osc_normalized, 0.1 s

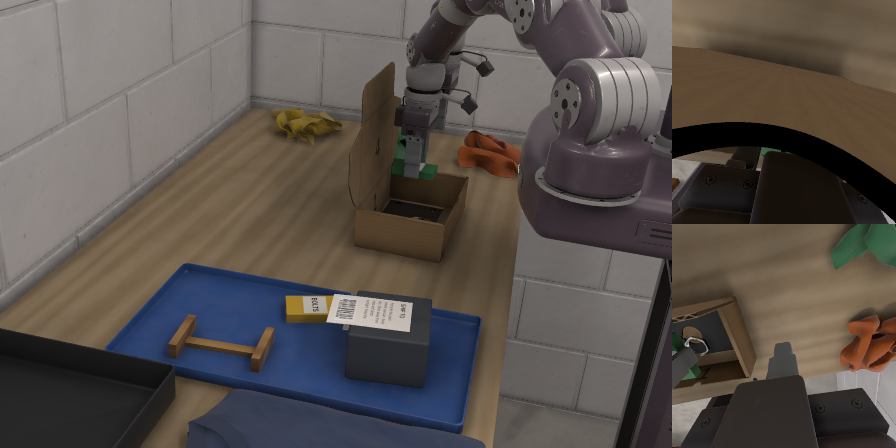R 349 -422 948, 0 0 -100, -2 -100 0, 0. L 356 -240 914, 0 2 -100, -2 -100 -2, 49. Base. Camera 115 1182 1476, 24 -87 -44, -95 -29 6

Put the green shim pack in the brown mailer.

[0.000, 0.000, 0.000, 0.000, 0.000, 0.000, 1.00, 0.004, -0.034, -0.125, 0.000, 0.000, 0.000, 0.06, 0.000, 0.000, 0.000]
